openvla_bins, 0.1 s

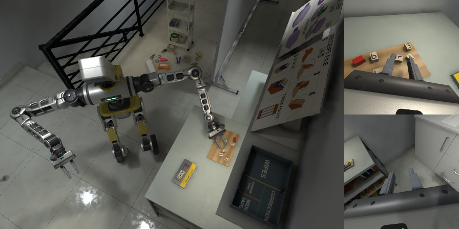R -534 324 1237, 49 86 13, -81 51 -28, 36. L 326 200 1475, 44 89 11, -85 46 -25, 33. Base. Camera 1439, -3 -52 -85

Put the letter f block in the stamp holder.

128 128 128 128 128 128 83 128 128 128 128 128 128 76 128 128 128
